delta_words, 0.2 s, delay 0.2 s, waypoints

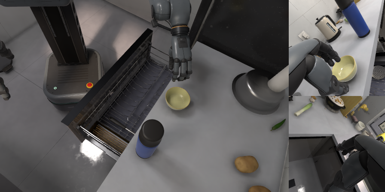R -301 380 253, 0 100 0, 16 0 -99, 96, tips 17 -13 122, 29 106 124, 6 107 125, -18 107 121. L 167 553 417, 4 97 -26, -15 26 95, 53, tips 17 -11 124, 27 -81 125, 6 -81 125, -16 -81 121. Camera 937, 8 87 48, 100 -9 0

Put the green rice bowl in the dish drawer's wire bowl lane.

R right 0 L right 8 down 22 near 16 tipnear 1 close 4t500497500i500501500m500501500r500500500
